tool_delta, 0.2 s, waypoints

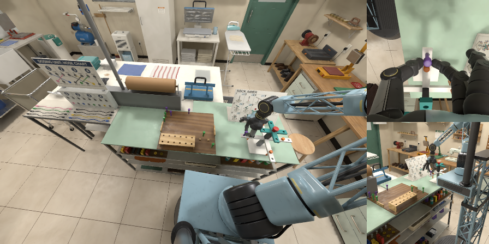R 457 757 466, -1 100 2, 13 -2 99, 15, tips 0 -21 175, 30 94 176, 0 17 177, -30 95 176. Base. Camera 1847, 0 81 59, 100 0 0

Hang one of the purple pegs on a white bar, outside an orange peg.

R501499527500500500485t500508497i500500500m500486495r500500500 B500500500
